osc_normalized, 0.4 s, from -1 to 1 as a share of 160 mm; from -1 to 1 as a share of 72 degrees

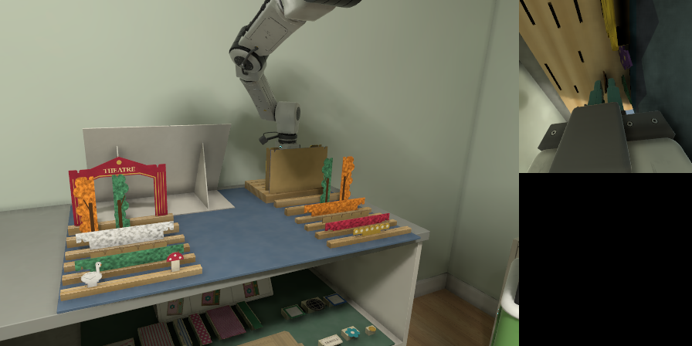R 695 -424 74, 0 0 -100, -89 46 0, 12. Base. Camera -15 637 427, 59 -76 -26, -78 -62 3

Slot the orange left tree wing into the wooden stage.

[0.001, 0.000, 0.065, 0.000, 0.000, 0.000, 0.75, 0.000, 0.000, 0.000]
